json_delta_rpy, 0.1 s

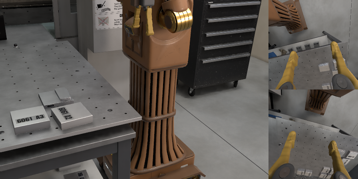R 365 -3 292, 0 0 -100, 0 100 0, 100. L 283 366 223, -1 0 -100, 0 100 0, 100. Camera 819 1378 511, -41 -81 -43, -90 44 3

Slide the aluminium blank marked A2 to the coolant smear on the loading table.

{"right": {"position": {"x": 0.1, "y": -0.3, "z": 0.2}, "rotation": {"roll": 0.1, "pitch": 0.1, "yaw": 0.0}}, "left": {"position": {"x": -0.4, "y": 0.4, "z": 0.3}, "rotation": {"roll": 0.1, "pitch": 0.0, "yaw": 0.0}, "grip": 0.60}}
